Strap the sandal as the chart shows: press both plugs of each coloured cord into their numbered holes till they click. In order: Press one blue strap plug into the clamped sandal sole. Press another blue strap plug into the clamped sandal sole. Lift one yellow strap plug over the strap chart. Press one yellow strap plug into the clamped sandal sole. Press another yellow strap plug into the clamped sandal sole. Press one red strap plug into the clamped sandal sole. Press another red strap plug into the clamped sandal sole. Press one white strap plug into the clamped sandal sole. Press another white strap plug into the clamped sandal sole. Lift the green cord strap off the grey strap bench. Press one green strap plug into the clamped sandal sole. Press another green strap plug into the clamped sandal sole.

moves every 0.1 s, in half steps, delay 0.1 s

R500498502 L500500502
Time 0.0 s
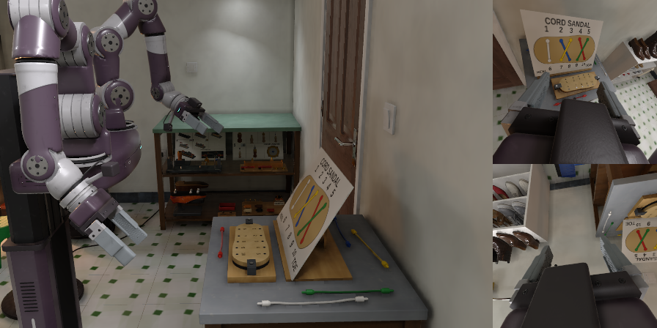C516 R442600447568573496497508600094e400492467 L469575602575550456458485411094e413479619

B500502498
B498507494
B497515487
B495523480
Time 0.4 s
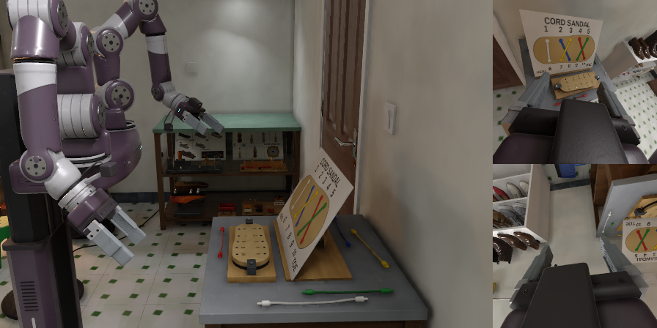C516 R441600447568573495498508600094e399492468 L469575602574550456457485411094e413479620

B494530473
B492537467
B492543461
B491550455
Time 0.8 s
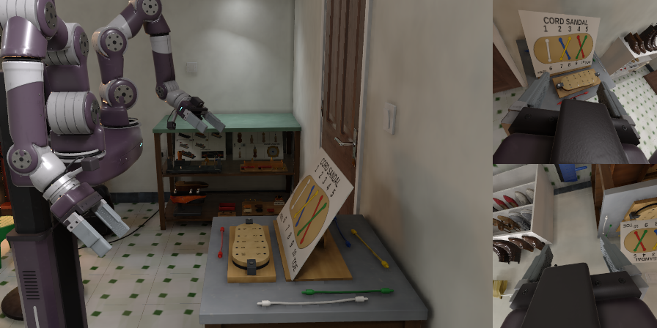C516 R426600458567573488508508599094e386492483 L469575609570550449449485416094e416479632

B490555450
B489561445
R500498504 B488565442
B488568439
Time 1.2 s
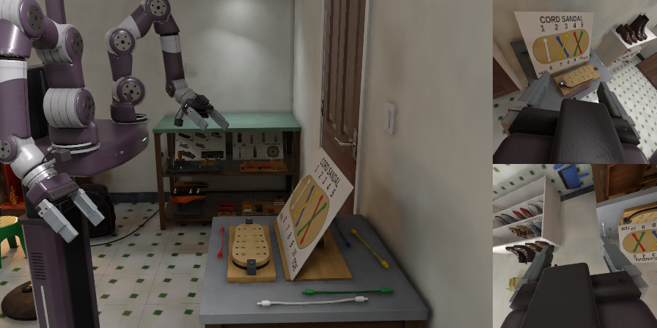C516 R408600473565573480521508597094e374492500 L471575617562550440438485423094e420479645

B488570437
B488573435
B487574433
B487575433
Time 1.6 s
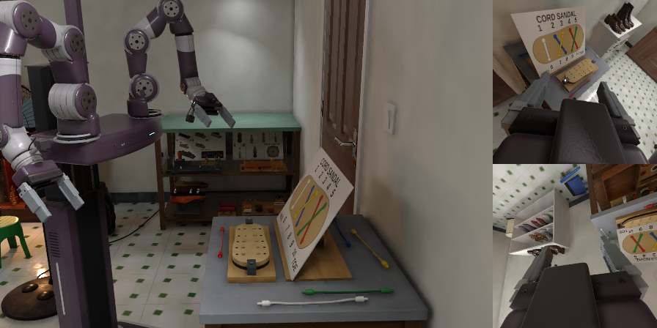C516 R386600498561573468539508592094e358492530 L475575629550550429425485436094e430479665

B488574434
B488573435
B488570436
B488567439
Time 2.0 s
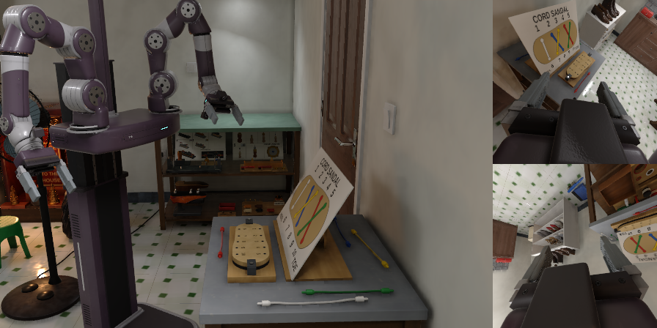C516 R369600529553573457556508583094e348492565 L481575641536550421414485451094e444479684

B489564443
B489560447
B490554451
B491549456
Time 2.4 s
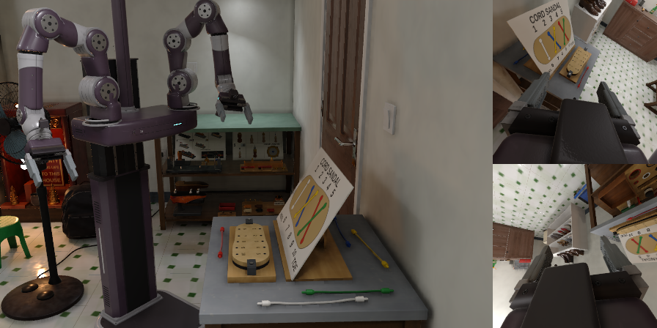C516 R360600557546573449568508573094e344492597 L488575649522550416407484466094e459479698

B492543462
B493536468
B494528474
B495521480
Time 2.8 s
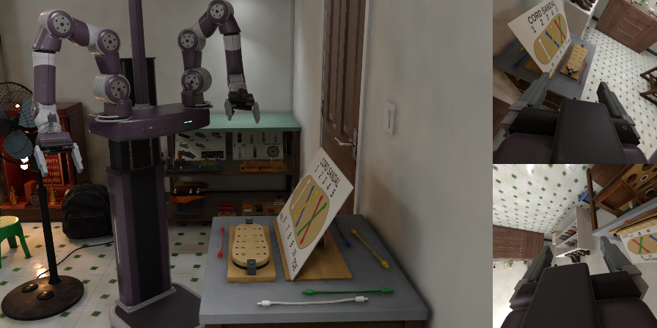C516 R357600576540573444575509565094e345492619 L494575654513550414404484476094e470479706

L496498496 B497514487
hold
B501506494
B503513486
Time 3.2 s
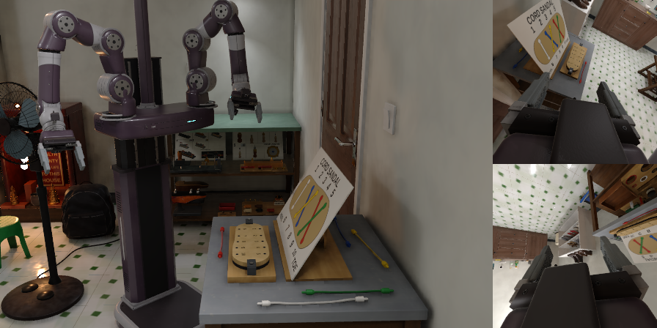C516 R356600581538573443578509563094e346492627 L495575655511550414403484479094e475479709

B506523474
B509533463
B512543453
B515551444
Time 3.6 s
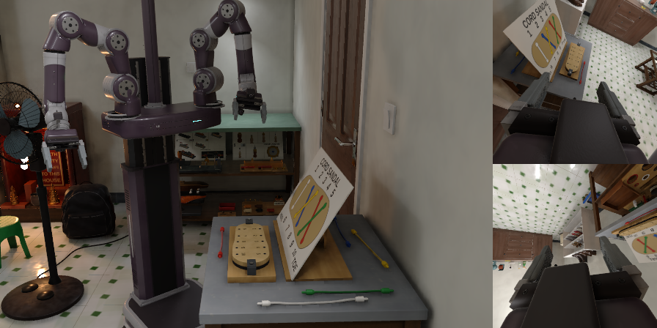C516 R356600592532573439584508554094e352492639 L502575651502550413402485489094e488479707

B518557436
B519562429
B521565425
B521567424
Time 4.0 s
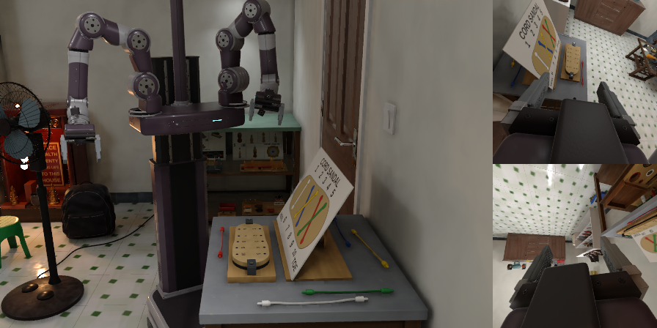C516 R360600610521573435592508539094e361492654 L514575643487550414401485506094e506479702

B522568423
B521567425
B520564428
B518559433
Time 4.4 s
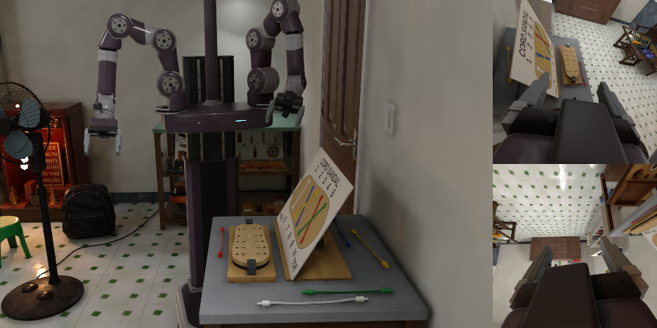C516 R370600632507573432598508518094e380492675 L527575631469550419405485527094e532479690

B516552440
B513545449
B510537459
B507527469
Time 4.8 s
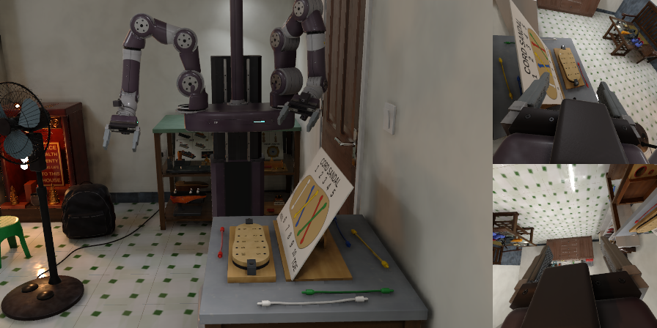C516 R380600647495573432600509502094e398492688 L535575620456550425411484542094e550479677

B505517481
hold
hold
hold
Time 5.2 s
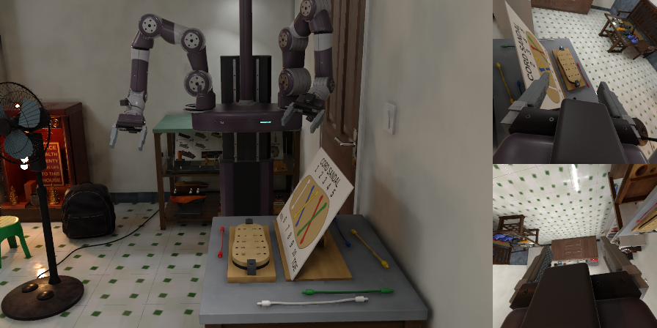C516 R383600651492573432600509497094e405492692 L537575616452550428413484547094e556479671

hold
hold
hold
hold
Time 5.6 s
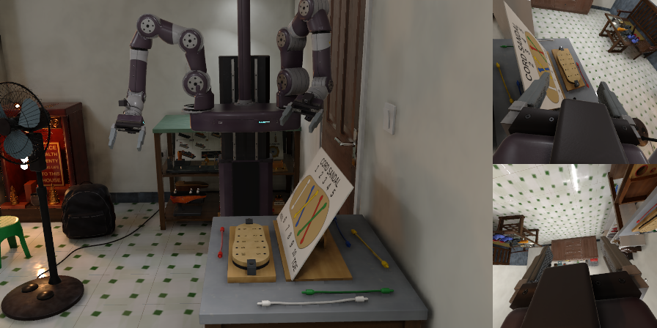C516 R382600651492573432600508497094e405492692 L536575616453550427413485546094e556479671

hold
hold
L492496499498506494460
L486494499495514488460
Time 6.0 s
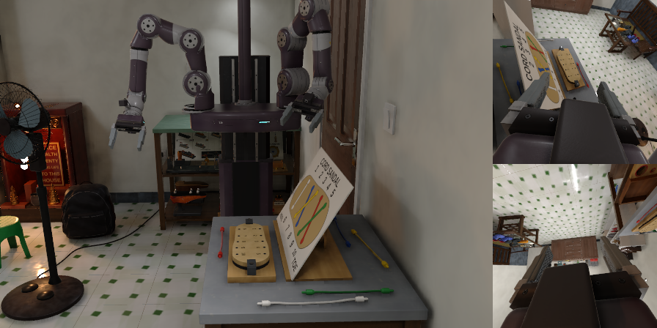C516 R383600651492573432600508497094e405492692 L536575616452550428413485547094e556479671

L484494499488526477460
L488492499482538465464
L496492500481548457500
L504492500479552452500
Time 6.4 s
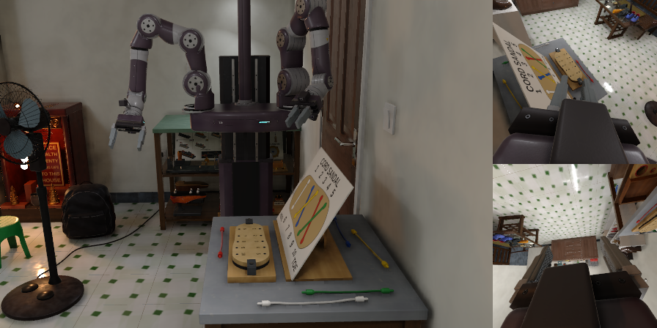C516 R383600651492573432600508497094e405492692 L533573616448554434424507565028e553477673

L514494499477554450500
Re502500500 L520496497477554450500e500486500
L528498496479554452500
L534500496479554452500
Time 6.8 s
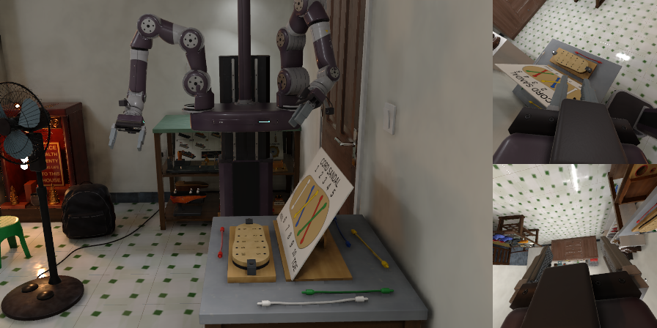C516 R382600651492573432600508498094e405492692 L536572616445564446462539584028e552475675

L540504495477554450500
L543506493477554450500
L547510491477552450500
L551514490477552450500
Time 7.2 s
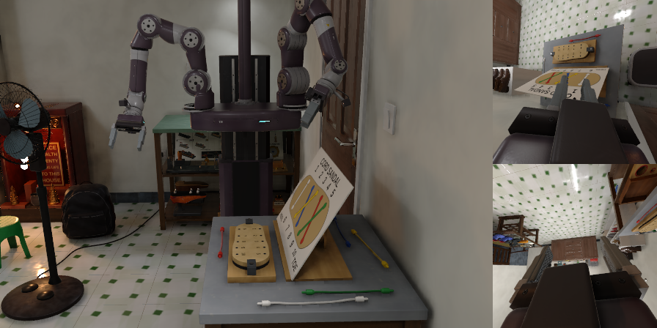C516 R383600651492573432600508498094e405492692 L544573615451575456513557581028e553474674

L553518490479552450500
L553522488479552452500
L553526484477554452500
L553530482477554450500
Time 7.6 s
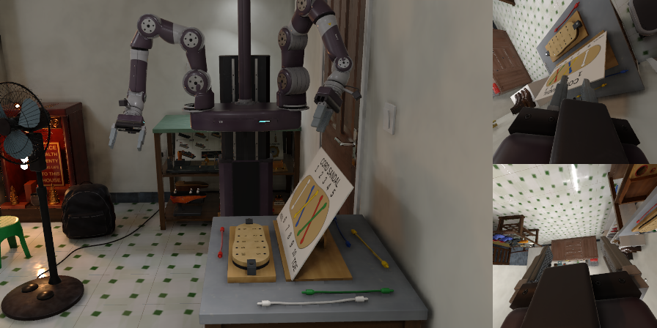C516 R383600651492573432600508498094e405492692 L555577612463584460561555557028e554475672

L552536480477552450500
L550540479477552450500
L548544477477552450500
L546548475477552450500
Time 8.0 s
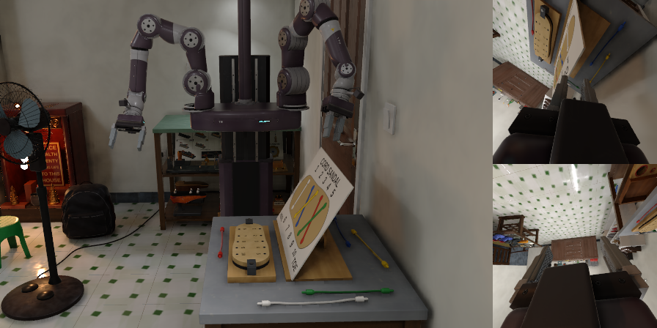C516 R383600651492573432600508498094e405492692 L566585608478588458593532519028e556479669

L544558471479548454500
L545570465481542459500
L541584459488526473500
L535594454
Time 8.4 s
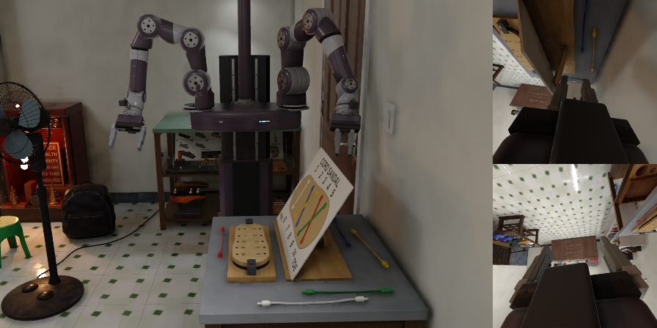C516 R383600651492573432600508498094e405492692 L575598601490587452599502484028e559490665

L524600452498500498500
L514602449
L504602450
L496602450
